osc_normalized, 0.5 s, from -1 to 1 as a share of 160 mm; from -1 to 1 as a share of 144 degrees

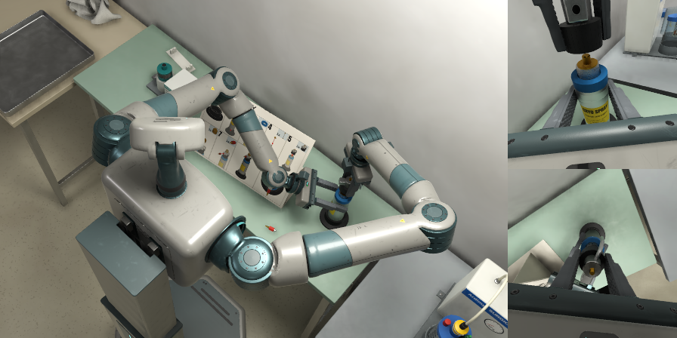R 586 -217 238, 0 0 -100, -61 -79 0, 46. L 590 -222 137, 53 -77 -34, -82 -57 0, 57. Base. Camera -309 -488 1761, 41 30 -86, 67 -74 7

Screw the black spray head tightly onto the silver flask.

[0.008, -0.004, -0.032, 0.000, 0.000, 0.000, 0.48, 0.000, 0.000, 0.000, 0.000, 0.000, 0.000, 0.31, 0.000, 0.000, 0.000]
